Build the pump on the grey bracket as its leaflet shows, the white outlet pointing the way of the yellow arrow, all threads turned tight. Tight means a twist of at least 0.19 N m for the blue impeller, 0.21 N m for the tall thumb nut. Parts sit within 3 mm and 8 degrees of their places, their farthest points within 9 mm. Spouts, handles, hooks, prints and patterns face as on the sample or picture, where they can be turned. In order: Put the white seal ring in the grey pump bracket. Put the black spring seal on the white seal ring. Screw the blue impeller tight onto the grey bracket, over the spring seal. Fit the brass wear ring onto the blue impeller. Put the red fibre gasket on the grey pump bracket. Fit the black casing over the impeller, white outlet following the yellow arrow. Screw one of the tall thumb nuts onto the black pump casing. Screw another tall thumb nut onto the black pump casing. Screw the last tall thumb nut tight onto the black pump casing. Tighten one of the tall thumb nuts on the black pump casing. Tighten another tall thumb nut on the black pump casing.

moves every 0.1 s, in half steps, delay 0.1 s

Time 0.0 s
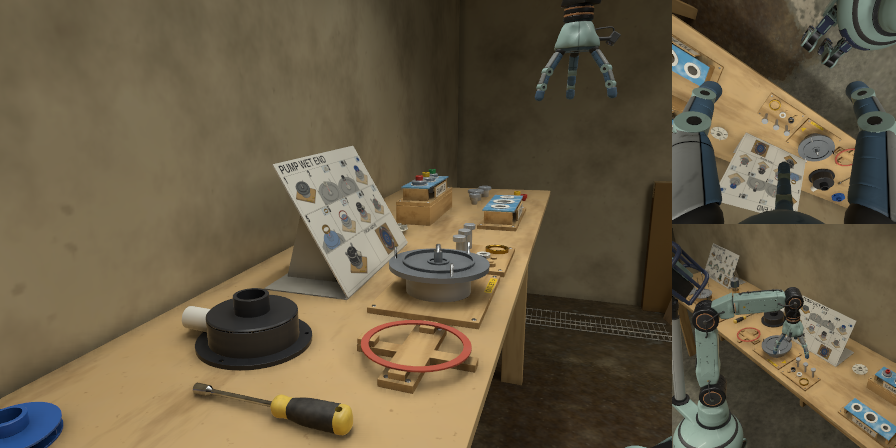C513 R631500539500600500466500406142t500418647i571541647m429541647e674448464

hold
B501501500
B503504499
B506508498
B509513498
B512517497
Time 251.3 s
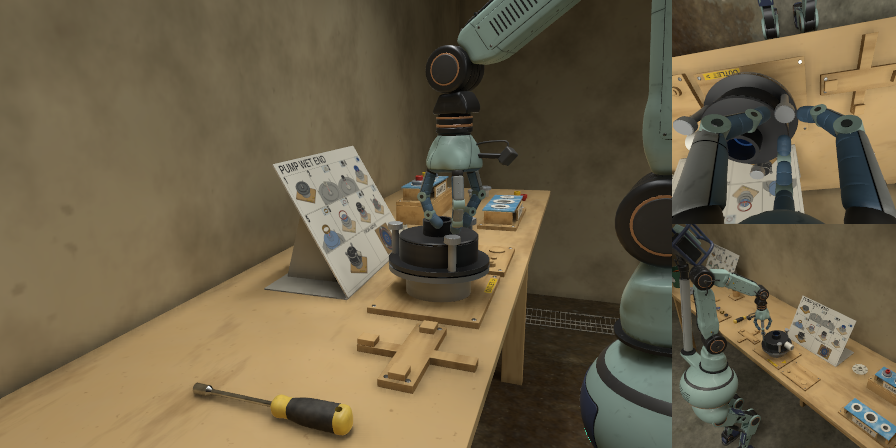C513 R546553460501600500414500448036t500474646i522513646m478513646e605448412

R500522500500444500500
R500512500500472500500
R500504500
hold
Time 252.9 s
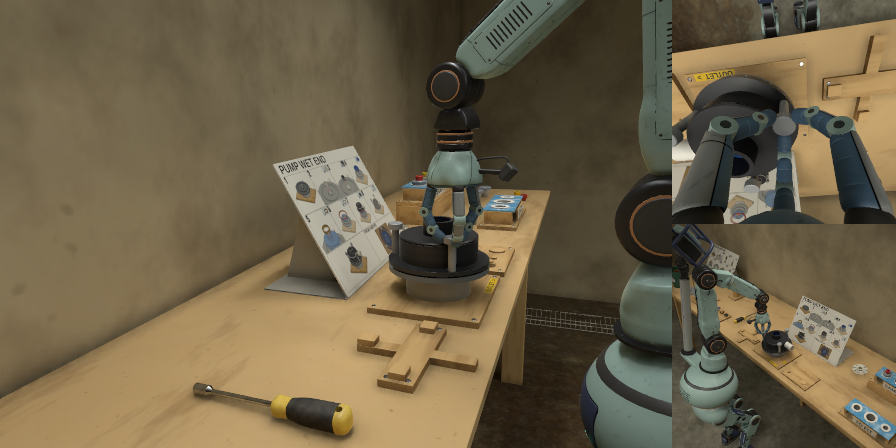C513 R546559460500600500409500459021t500482646i517508646m484510645e603448414

R500498500500558500500
R500498500500558500500t500520489i471487481m524484483
R499498502500558500500t500519490i473488483m522485485
R499498502500558500500t500520489i471488481m524483483
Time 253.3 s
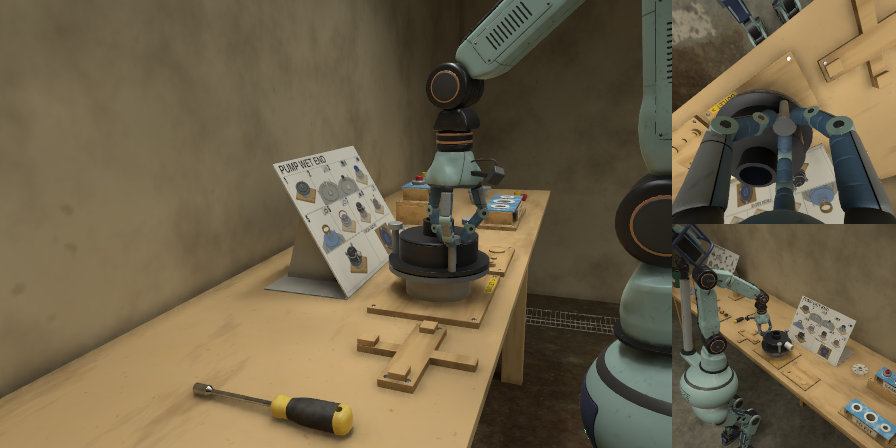C513 R546559459500600500400500501021t500482645i517508646m484511645e603448414

R500498500500558500500t500523487i468486478m527482480
R500498500500558500500t500525485i465485474m530480477
R499498502500558500500t500526483i464484472m531479474
R499498502500558500500t500526484
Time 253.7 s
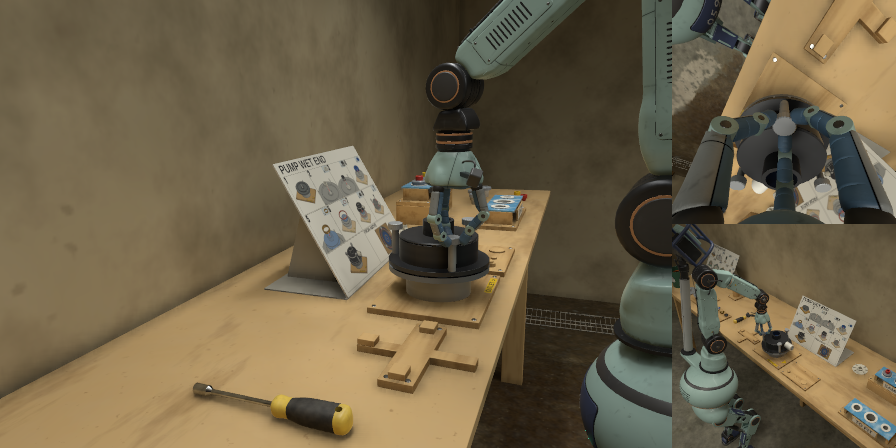C513 R546559459500600500410500543020t500482645i517507646m484511645e602448414

R500496500500558500500m530479475
R500496500500558500500
R499498502500556500500
R499496502500544500500i463486472m529477475
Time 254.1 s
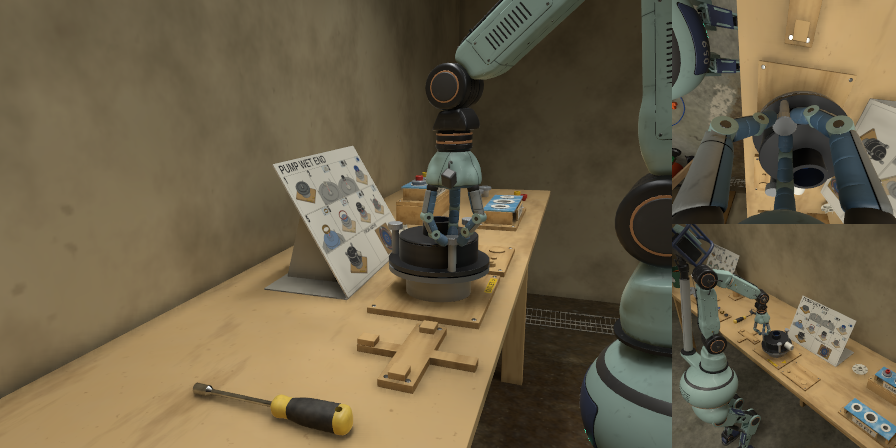C513 R546559459500600500436500577020t500483645i517507646m485511645e602448414

R500496500500528500500
R500498500500522500500
R499496502500520500500i462487472
R499496502500520500500
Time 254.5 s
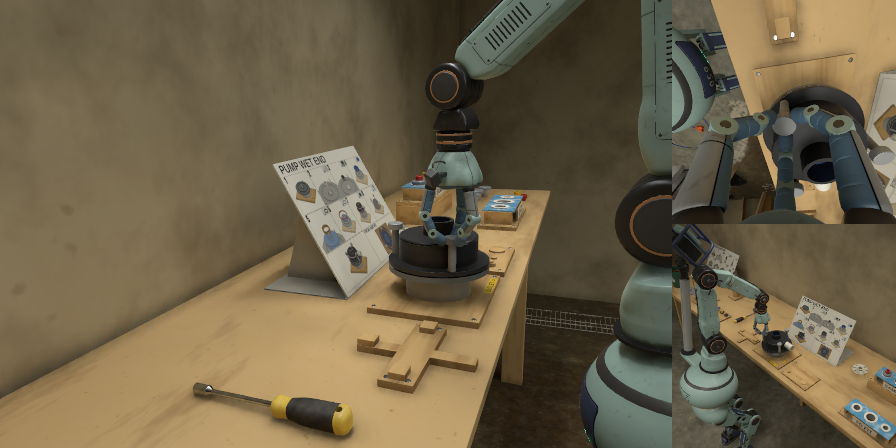C513 R546559459500600500457500590020t500482645i517507646m485511645e602448414

R500498500502520501500
R500496500502520501500i461488472m528476475
R499496502500520500500
R499498502500520500500
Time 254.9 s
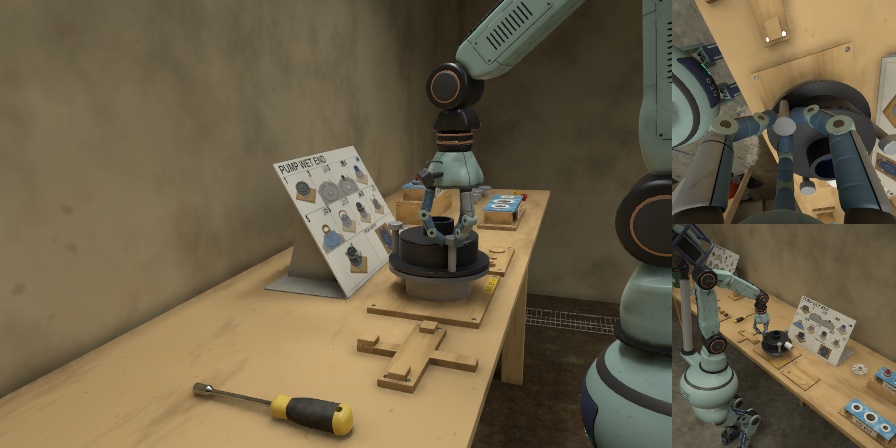C513 R546559459500600500470500595020t500483645i517507646m485511645e603448414

R499496502500520500500
R500500500500500500500
Rt501526484i461489472m528475475
hold
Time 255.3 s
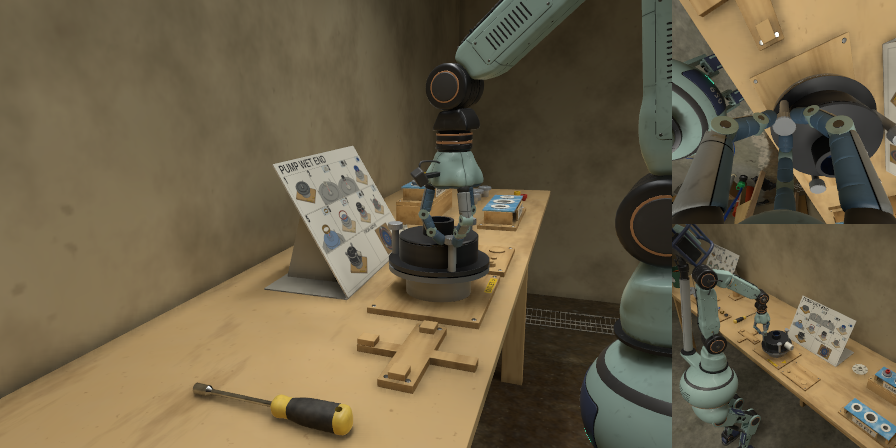C513 R546559459500600500478500598020t500483645i517507646m485511645e602448414

hold
hold
R500500500500504500500
R500500500500512500500
R500500500500522500500
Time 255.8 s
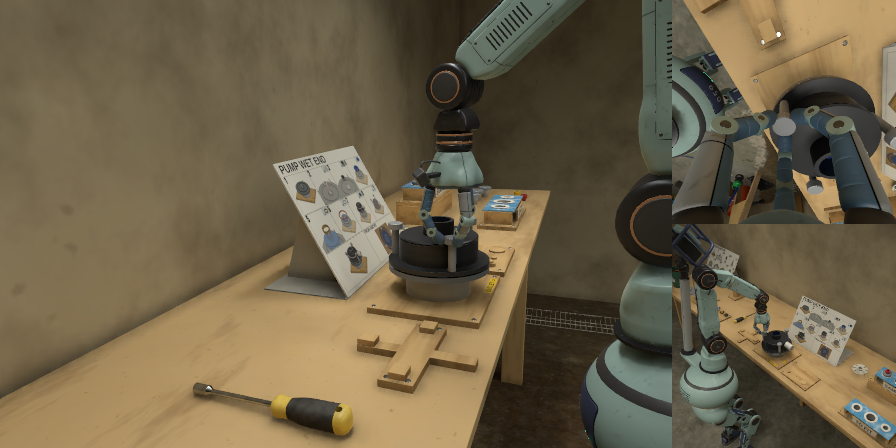C513 R546559459500600500478500598020t500483645i516508646m485511645e602448414

R500500500500528500500t501526484i461489472m528474475
R500500500500530500500
R500500500500524500500
R500500500500516500500t501526484i460490471m527473474
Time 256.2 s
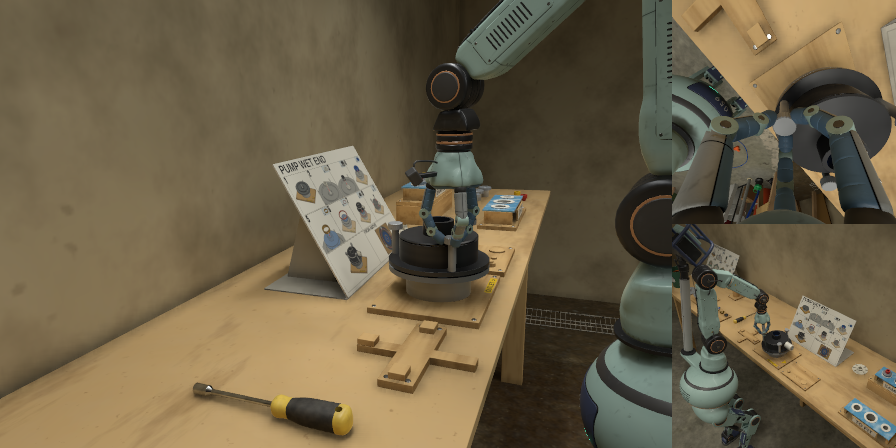C513 R546559459500600500496500600020t500483645i517507646m485511645e603448414

R500500500500512500500
R500500500500512500500
R502500501500512500500
R502500501500512500500t501526484i460491471
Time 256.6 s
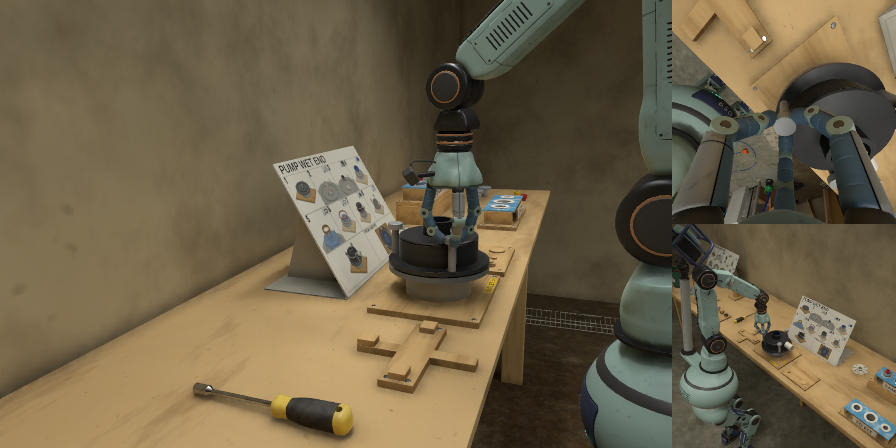C513 R546559459500600500504500600020t500483645i517507646m485511645e603448414

R500500500500510500500
R500500500500510500500
R502500501500512500500t501526484m526472474
R502500501500512500500
